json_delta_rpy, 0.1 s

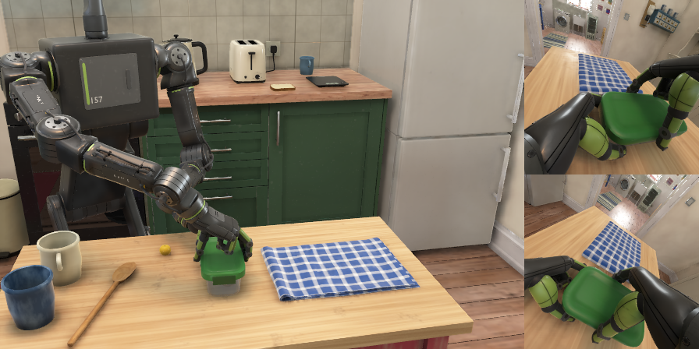R 604 40 63, -8 3 -100, 47 88 -1, 96, tips 16 -10 124, 24 101 125, 7 100 125, -10 43 56, -22 42 51. L 556 62 18, 74 -33 -59, -41 -91 -1, 69, tips 14 -7 125, 23 -93 126, 6 -88 124, -10 -43 56, -22 -42 51. Camera 1485 -486 674, -75 55 -37, 59 81 0

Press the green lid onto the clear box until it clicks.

{"right": {"position": {"x": 0.0, "y": -0.2, "z": 0.0}, "grip": 0.84}, "left": {"position": {"x": 0.0, "y": -0.2, "z": 0.0}, "grip": 0.56}}
